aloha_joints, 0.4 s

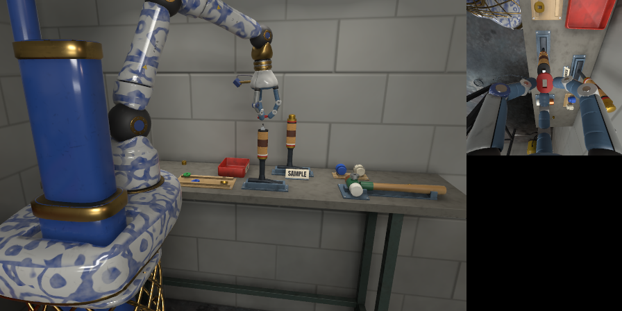R joints 35 16 -14 96 2 64 -18, 365 -340 269, 2 -8 -100, 86 -51 6, 24, tips 0 -22 147, 21 12 147, -12 7 146. Torso joints 527. Base. Camera -684 -406 431, 95 16 -28, 17 -99 -1
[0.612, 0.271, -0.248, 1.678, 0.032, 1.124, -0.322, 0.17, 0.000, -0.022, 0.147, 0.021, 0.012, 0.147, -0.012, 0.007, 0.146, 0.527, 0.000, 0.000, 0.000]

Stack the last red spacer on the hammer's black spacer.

[0.612, 0.272, -0.249, 1.683, 0.032, 1.117, -0.320, 0.07, 0.000, -0.018, 0.145, 0.017, 0.008, 0.145, -0.011, 0.006, 0.146, 0.527, 0.000, 0.000, 0.000]
